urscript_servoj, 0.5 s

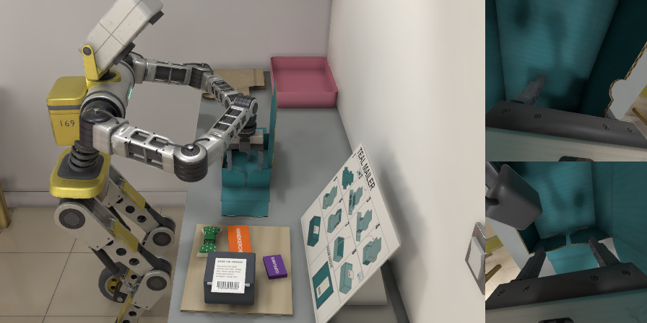R joints 82 31 -78 94 -96 98 -24, 461 -119 83, 0 0 -100, 100 -8 0, 83. L joints 73 20 -80 91 75 -95 155, 439 43 15, -1 0 -100, -100 7 1, 80. Torso joints 330. Base. Camera 381 -1558 1001, 4 85 -53, 100 -5 0
servoj([1.4303, 0.5482, -1.3647, 1.6405, -1.6752, 1.7143, -0.4175]) # right
rq_move(62) # right
servoj([1.2766, 0.3488, -1.3946, 1.5932, 1.3092, -1.6498, 2.7102]) # left
rq_move(70) # left
set_torso([0.330])
set_base([0.000, 0.000, 0.0000])

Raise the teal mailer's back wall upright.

servoj([1.3973, 0.5511, -1.3851, 1.6419, -1.7071, 1.6774, -0.4201]) # right
rq_move(61) # right
servoj([1.2820, 0.3433, -1.3800, 1.5692, 1.3501, -1.6781, 2.6928]) # left
rq_move(69) # left
set_torso([0.328])
set_base([0.000, 0.000, -0.0006])
